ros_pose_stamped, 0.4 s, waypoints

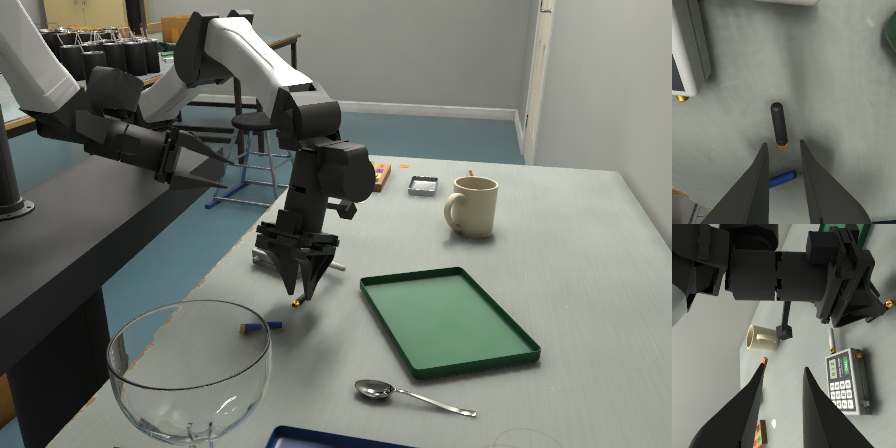R 323 -3 183, 90 27 -33, -24 -31 -92, 32. L 442 -39 24, -15 -35 -92, 96 -28 -5, 26. Camera 620 -790 448, -15 91 -38, 99 17 0
right_pose: {position: {x: 0.3233, y: -0.0031, z: 0.1830}, orientation: {x: -0.706, y: 0.408, z: -0.397, w: 0.422}}
right_gripper: {position: 0.0320}
left_pose: {position: {x: 0.4424, y: -0.0386, z: 0.0242}, orientation: {x: 0.782, y: 0.592, z: -0.171, w: 0.095}}
left_gripper: {position: 0.0261}

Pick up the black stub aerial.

right_pose: {position: {x: 0.3239, y: -0.0021, z: 0.1828}, orientation: {x: -0.706, y: 0.408, z: -0.397, w: 0.422}}
left_pose: {position: {x: 0.4411, y: -0.0429, z: 0.0142}, orientation: {x: 0.782, y: 0.592, z: -0.171, w: 0.095}}
